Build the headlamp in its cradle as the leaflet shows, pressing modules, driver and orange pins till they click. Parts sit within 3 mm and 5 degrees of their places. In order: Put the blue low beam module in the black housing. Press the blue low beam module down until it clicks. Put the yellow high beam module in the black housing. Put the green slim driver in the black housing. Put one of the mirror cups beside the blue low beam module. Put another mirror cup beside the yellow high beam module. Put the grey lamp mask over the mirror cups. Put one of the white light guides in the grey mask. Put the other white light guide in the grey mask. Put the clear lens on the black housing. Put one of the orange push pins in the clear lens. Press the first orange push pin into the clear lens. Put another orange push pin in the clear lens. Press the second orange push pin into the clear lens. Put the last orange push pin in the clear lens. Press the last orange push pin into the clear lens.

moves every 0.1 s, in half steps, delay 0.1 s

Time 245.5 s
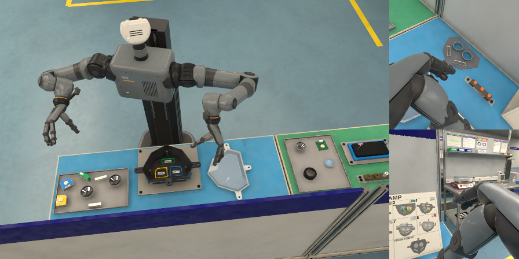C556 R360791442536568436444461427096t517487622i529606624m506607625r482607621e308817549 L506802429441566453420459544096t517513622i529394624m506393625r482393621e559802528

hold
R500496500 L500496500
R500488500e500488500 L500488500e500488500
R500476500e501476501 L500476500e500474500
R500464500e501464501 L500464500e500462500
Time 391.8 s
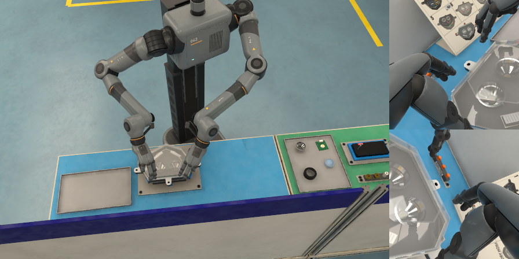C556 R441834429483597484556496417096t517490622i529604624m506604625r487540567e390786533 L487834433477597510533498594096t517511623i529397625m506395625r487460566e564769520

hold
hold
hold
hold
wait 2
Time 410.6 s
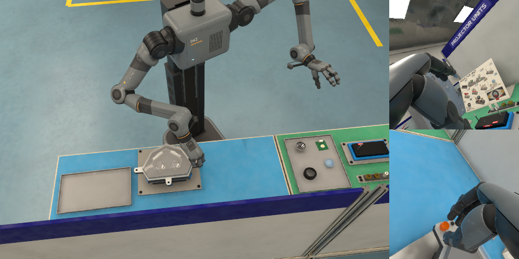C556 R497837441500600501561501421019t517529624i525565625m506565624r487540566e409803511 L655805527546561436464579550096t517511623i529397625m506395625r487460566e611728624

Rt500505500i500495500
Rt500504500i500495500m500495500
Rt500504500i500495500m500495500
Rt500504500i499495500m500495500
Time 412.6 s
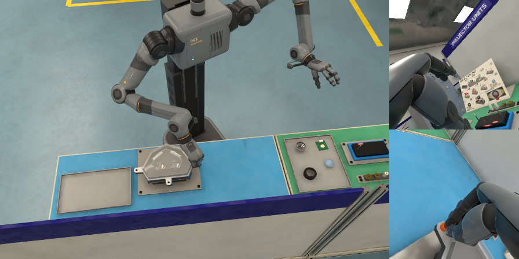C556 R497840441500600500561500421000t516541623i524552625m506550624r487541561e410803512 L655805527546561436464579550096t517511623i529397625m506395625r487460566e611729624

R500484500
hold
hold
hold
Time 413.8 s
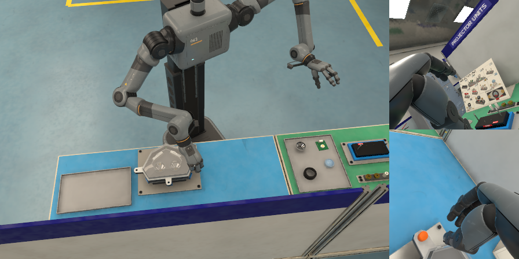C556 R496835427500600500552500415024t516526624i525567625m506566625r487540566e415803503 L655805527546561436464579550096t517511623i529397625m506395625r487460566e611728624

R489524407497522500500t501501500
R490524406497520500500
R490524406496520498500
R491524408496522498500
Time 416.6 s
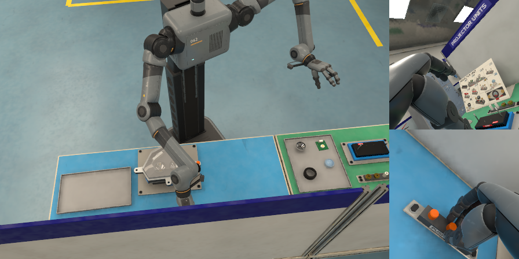C556 R491859381501600497519497402012t517532623i525560625m506562625r487540566e443802485 L655805527546561436464579550096t517511623i529397625m506395625r487460566e611729624

Ri500495498m500494498
Rt501508498i500494499m500494498r500500497
Rt501509497i499494498m500493497r500500497
Rt501510497i499493498
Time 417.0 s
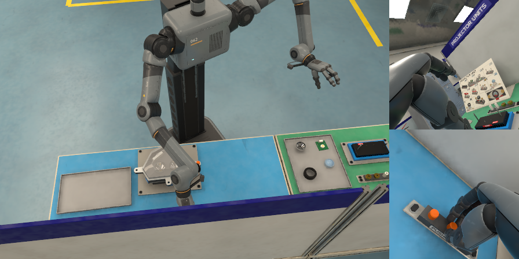C556 R491859381501600497519497402010t517534623i525560625m506562625r487540563e443802485 L655805527546561436464579550096t517511623i529397625m506395625r487460566e611729624

R499498501t501511497m500492497r500501497
R498482504500498500500e485494498
R492462510500494500500t502513496i499492497m500491496r500501498
R477448529500476500500t502513496i499491497r500501498
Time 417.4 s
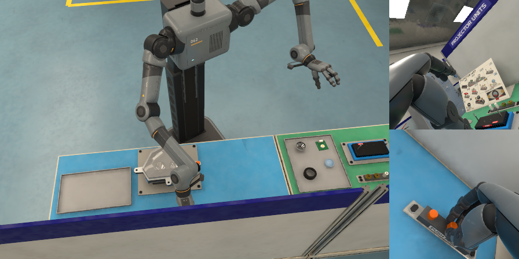C556 R491855382501600497521497402007t517536622i525559624m506559624r487541560e440801485 L655805527546562436464579550096t517511623i529397625m506395625r487460566e611728624

R464448549500458500500t502511497i499493498m500495498r500501498
R455452560500448500500t502512496m500495498r500501498
R453454564501444499500t502514495i499492497m500494498
R453456564501442499500t502516494i499491497m500493497r500501499
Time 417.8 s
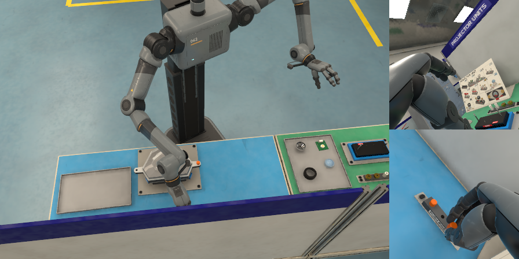C556 R482845394502600497553497416007t517536623i525559625m506559624r487542557e419797491 L655805527546561436464579550096t517511623i529397625m506395625r487460566e611729624

R453458564501442499500t502517494m500492497
R455456566501444499500
R455458566501444499500
R455464563501444499500
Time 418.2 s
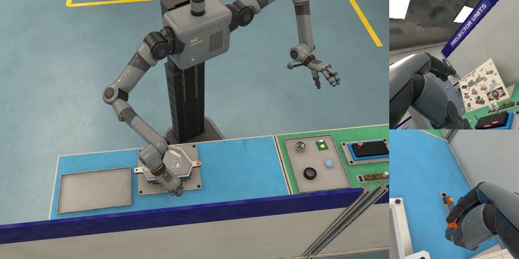C556 R472836408503600498583496445006t516536622i525559625m506559624r486543557e403785497 L655805527546561436464579550096t517511623i529397625m506395625r487460566e611729624

R459476556501450499500
R476500536501468499500
R489522515503486500500
R497522503501494501500t502513495i499492497m500494497
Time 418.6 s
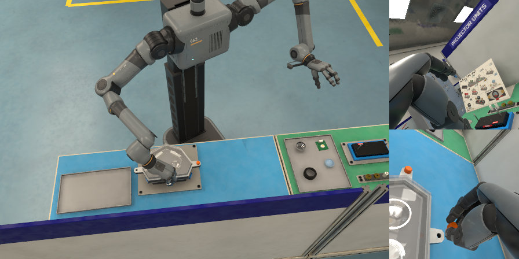C556 R466836417503600499594496467006t516536622i525559625m506559624r486543557e399782500 L655805527546561436464579550096t517511623i529397625m506395625r487460566e611729624

R500508500t502510497i499493498m500495498r500500499
R500500500
Rt502511496
hold
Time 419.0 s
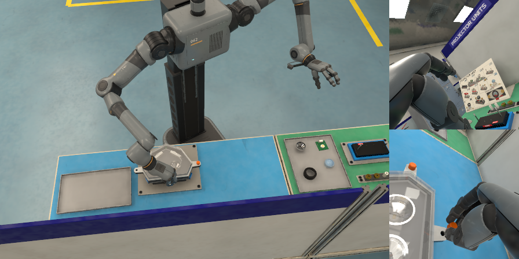C556 R466837417503600499595497468007t517536623i525559625m506559624r486543556e399782500 L655805527546561436464579550096t517511623i529397625m506395625r487460566e611728624

hold
R499504501497500494500
R496508504493500490500
R493512504492502488500
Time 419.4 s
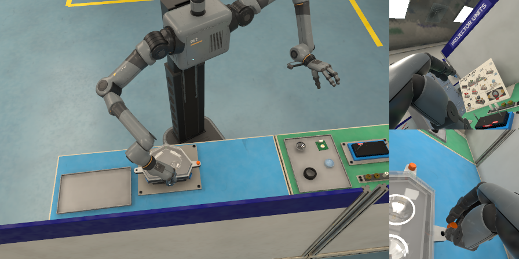C556 R466838417507600497595492468007t517536622i525559625m506559624r486543556e398784502 L655805527546561436464579550096t517511623i529397625m506395625r487460566e611729624

R494514503492502488500
R497518503
R500518500
R501512499
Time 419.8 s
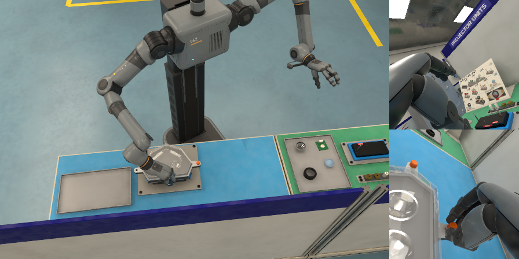C556 R465841417512599493594486468007t517536622i525559625m506559624r486543556e398787505 L655805527546561436464579550096t517511623i529397625m506395625r487460566e611728624

Rt502512496
Rt502514495i499492497m500494498
Rt502516494i499491496
Rt503520492i499489495m500491496r500500501
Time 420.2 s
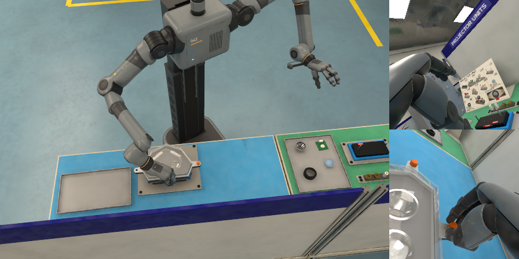C556 R465841417512599493594486468006t517536622i525559625m506560625r486543556e399787505 L655805528546561436464579550096t517511623i529397625m506395625r487460566e611729624

R500510500t504527488i499485494m500488494
R500516500t504528487m500487494
Ri499485494
hold
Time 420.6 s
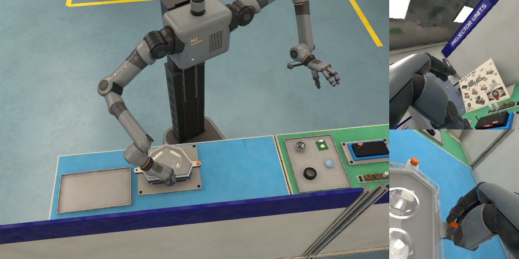C556 R465842417512599493594486468005t516537622i525558624m506559624r486543557e399787505 L655805528546561436464579550096t517511623i529397625m506395625r487460566e611729624

R500506500
R500502500t503521492i499488496m500490496
R500500500t501507498i500496499m500496499
Rt500499500i500501500m500501500
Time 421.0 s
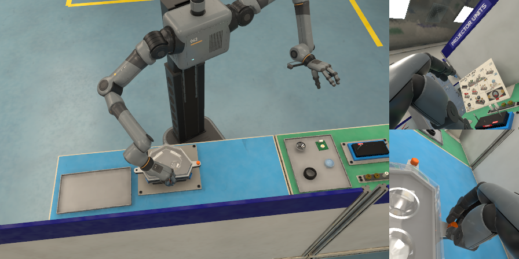C556 R465842417512599493594486468006t516537622i525559625m506560625r486543557e399787505 L655805527546561436464579550096t517511623i529397625m506395625r487460566e611729624

Rt500499500
Rt500499499i500502499m500502499
Rt500498500i500502500m500502500
Rt500497500i500504500m500504500
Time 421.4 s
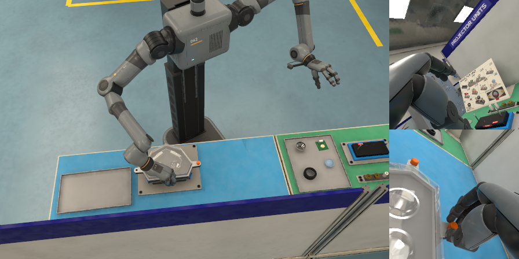C556 R465842417512599493594487468011t516534622i525561624m506562624r486543557e399787505 L655805527546561436464579550096t517511623i529397625m506395625r487460566e611728624

Rt500497500
R500498500t500497500i500502500
R499486499501500501500
R497474497501502504500t500498501r500498504
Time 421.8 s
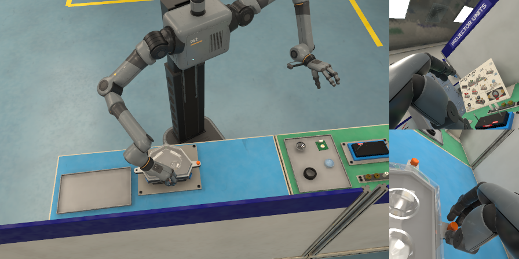C556 R465841417511599494594487468017t516531622i525564624m506565625r486543557e399786505 L655805527546561436464579550096t517511623i529397625m506395625r487460566e611728624

R499478493505504509500t501498501i500501500r500499505
R499490493509508513500r500499505
R499496490511508515500t501499501r500499505
R499498490508506512500r500499505
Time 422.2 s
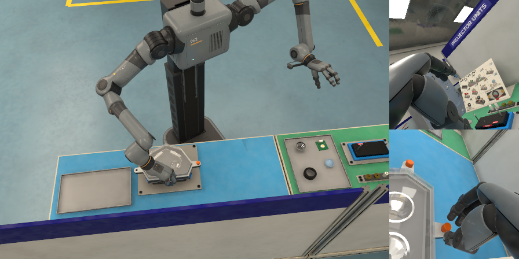C556 R465838416503600499593497463019t517529623i525565624m506565625r487541563e399783501 L655805527546561436464579550096t517511623i529397625m506395625r487460566e611728624

R497498494504504507500r500499504
hold
hold
R501500501t500503500i500498500m500497500
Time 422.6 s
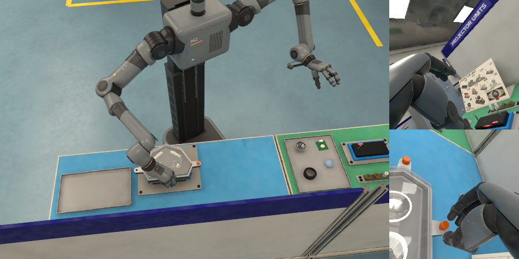C556 R464838415499600501592501461020t517529624i525565624m506565625r487540567e399782500 L655805527546561436464579550096t517511623i529397625m506395625r487460566e611728624

Rt500505500i500496500m500495500
Rt500505500i500496500m500495500
Rt500505500i500496500m500495500
Rt500505500i500496500m500495500
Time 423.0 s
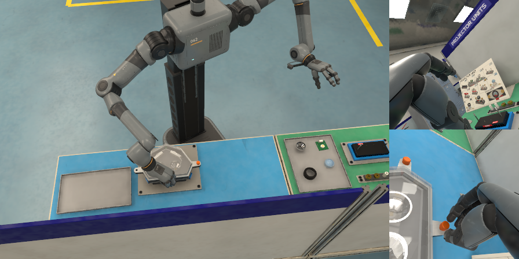C556 R464838415499600501592501461010t517534624i525561624m506560625r487540567e399782500 L655805527546561436464579550096t517511623i529397625m506395625r487460566e611728624

Rt500505500i500495500m500495500
Rt500505500i500495500m500494500
Rt500505500i500495500m500494500
Rt500504500i500495500
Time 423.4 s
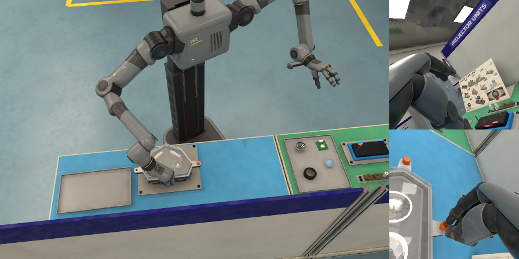C556 R464838415500600500592501461000t517540624i524555625m506553625r487540567e399782500 L655805527546561436464579550096t517511623i529397625m506395625r487460566e611728624

R500506500t500504499i500498500m500498499
R500512500t501514495i499493497m500493496r500500498
R500516500m500494497r500500497
R497522500501500501500t501509497i500496498m500496498
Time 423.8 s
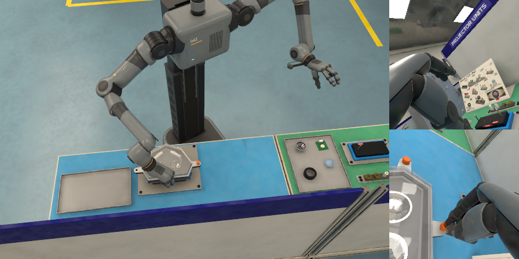C556 R465839415500600500592500461000t516543623i524552624m506550624r487540565e400783499 L655805528546561436464579549096t517511623i529397625m506395625r487460566e611728624

R494526500t501504499i500498500m500499500r500500497
R493528501r500500497
R491528502t502515495i499493498m500494497
Rt503521491i499490496m500491495r500501498
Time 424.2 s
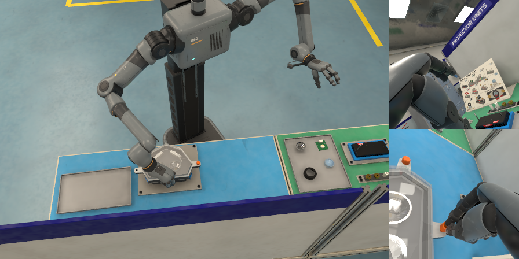C556 R465839415501600500592499461000t516543624i524552624m506550624r487540561e400783499 L655805528546561436464579549096t517511623i529397625m506395625r487460566e611729624

R490528504t503522491r500501498
R490526504t503518492i499491496m500493496
R490518504t503519492 L497498494
R490508504m500492496
R491500502t503521491i499489496m500491495 L497498494
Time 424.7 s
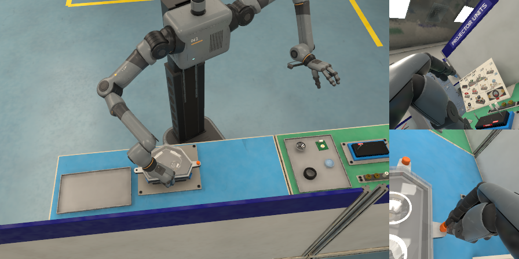C556 R465839415500600500592500461000t516544623i524553624m506549624r487541560e400783499 L655805528546561436464579549096t517511623i529397625m506395625r487460566e611729624

R494492500
R500492500t503518492i499489496m500492496
Rt502514495i499492497m500494497 L500500503
R501498501t502513495m500495497
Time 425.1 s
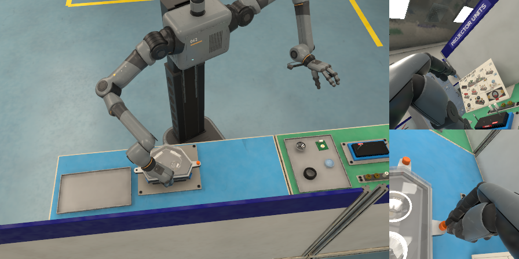C556 R464838415499600501592501461000t516544623i524553625m506549624r487541560e399782499 L654805527546561436464579550096t517511623i529397625m506395625r487460566e611729624

Rt502512495r500500501
Rt502511496i499493498m500496498 L500500500
Rt501509496i500495498m500497498r500501497
Rt501506497i500496498m500499499r500501497
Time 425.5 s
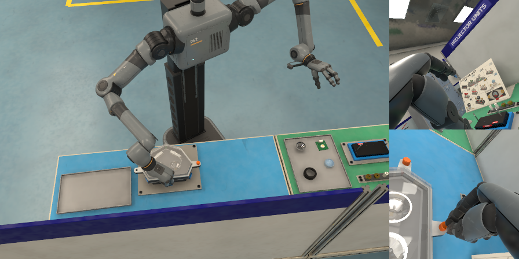C556 R464838415499600501592501461000t516544623i524553625m506550624r487542560e399782499 L655805527546561436464579550096t517511623i529397625m506395625r487460566e611728624

Rt500502499i500499499m500501500
Rt500501499r500500501
Rt500502499r500499502
R500504500r500499503
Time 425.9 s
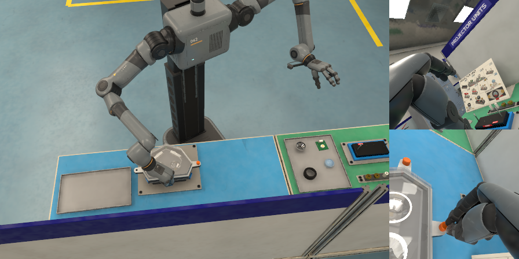C556 R464837415499600501592501461000t516542623i524553625m506551624r487542558e399782499 L655805527546561436464579550096t517511623i529397625m506395625r487460566e611728624

R500510500
R500514500
R499516499r500500501
R497522500
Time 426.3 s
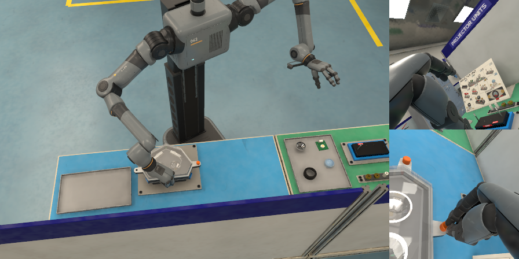C556 R465839415500600500592500461000t516542623i524552624m506551624r487541560e400783499 L655805528546561436464579549096t517511623i529397625m506395625r487460566e611728624

R496528501
R494530500
R491530502m500499500
L496498493
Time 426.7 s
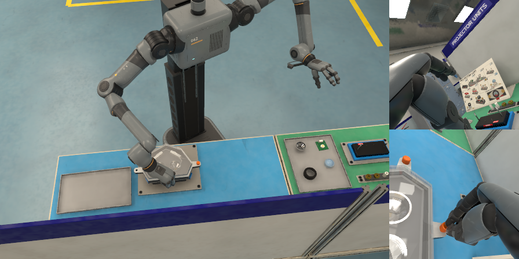C556 R465839415500600500592499461000t516542623i524552624m506551624r487541561e400783499 L655805528546561436464579549096t517511623i529397625m506395625r487460566e611729624

hold
R493518501i500501501
R494508503t500503499
R496500501
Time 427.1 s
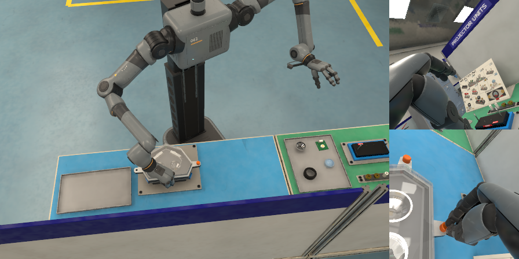C556 R464840415500600500592500461000t516541623i524552625m506550624r487541561e400783499 L655805528546561436464579549096t517511623i529397625m506395625r487460566e611729624

R497490500 L500500497
R500486500e494486497
R501488501
hold
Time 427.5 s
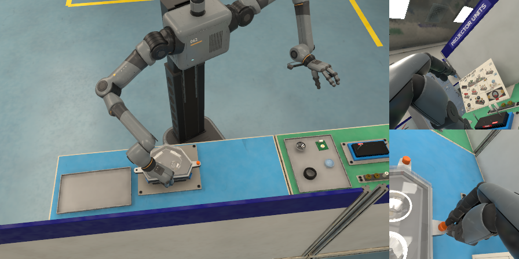C556 R464838415499600501592501461000t516542623i524553625m506550624r487541561e399781499 L655805527546561436464579550096t517511623i529397625m506395625r487460566e611728624

hold
hold
hold
R502482496500502500500
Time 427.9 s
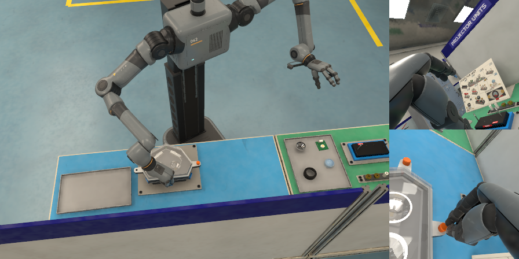C556 R464838415499600501592501461000t516542623i524553625m506550624r487541561e399781499 L655805527546561436464579550096t517511623i529397625m506395625r487460566e611729624

R510468491500504500500t500499499i500502500m500503500r500500501
R534480472499512499500t500491500i501511501m500510501r500499503
R554506453499520499500t499484500i501514500m500513501r500499505
R566522439499524499500t500485501i501514501m500514501r500499505
